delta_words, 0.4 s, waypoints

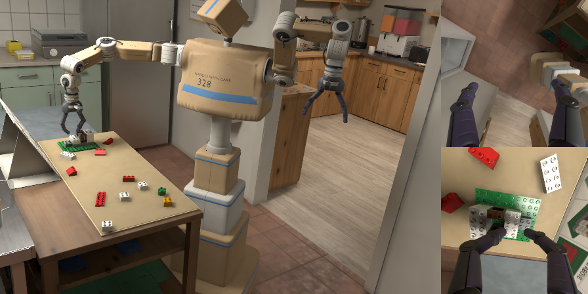R -618 738 1821, 0 100 0, -74 0 -67, 30, tips 0 -22 145, 0 24 146. L 422 448 1455, 0 100 0, -93 0 37, 126, tips 0 75 146, 0 -74 147. Base. Camera 831, 3 38 92, 100 -9 0

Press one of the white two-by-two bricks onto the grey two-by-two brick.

R left 19 up 7 near 31 ccw 24 open 4t500497501i500501501 L down 1 near 1 tipaway 0 B500500500
